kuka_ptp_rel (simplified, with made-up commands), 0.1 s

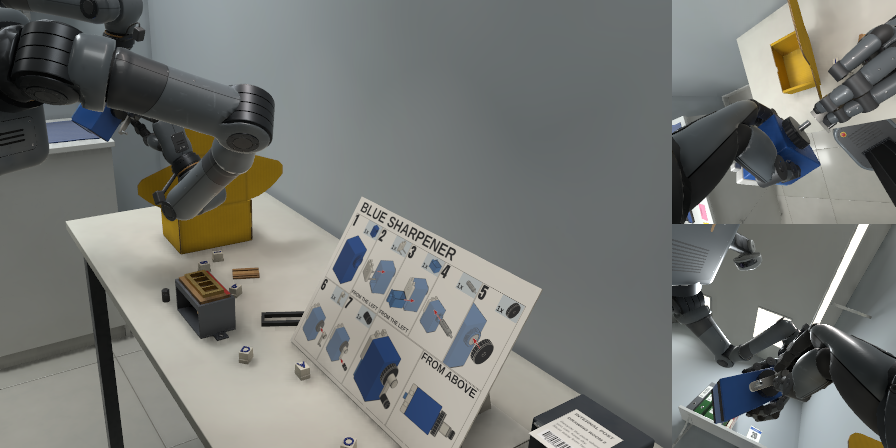R joints 57 53 -102 103 48 90 4, 431 -6 347, 7 97 22, -12 -21 97, 7, tips 17 33 123, 24 54 124, 6 59 124, -14 43 56. L joints 92 58 -76 121 101 -96 76, 430 80 354, -62 21 -76, -78 -5 62, 51, tips 17 -15 124, 27 -82 125, 6 -83 125, -16 -83 121. Torso joints 765. Base. Camera -532 -1047 661, 81 46 -37, 50 -86 3

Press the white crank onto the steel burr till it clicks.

R: PTP_REL {A1 -0.11, A2 -0.32, A3 0.12, A4 0.21, A5 0.37, A6 -0.33, A7 0.01}
R: GRIP(0.0)
L: GRIP(36.4)
